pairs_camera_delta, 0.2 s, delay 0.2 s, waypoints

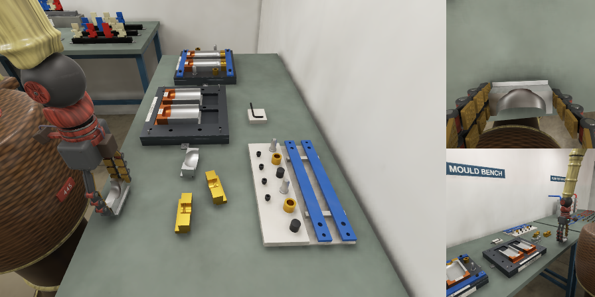R -256 102 546, 0 75 67, -4 67 -74, 83. Camera 481, -1 -74 -67

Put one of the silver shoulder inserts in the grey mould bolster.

position x=+9 y=-59 z=-23 rotation rx=-0.1 ry=+0.0 rz=+0.2 grip=-10
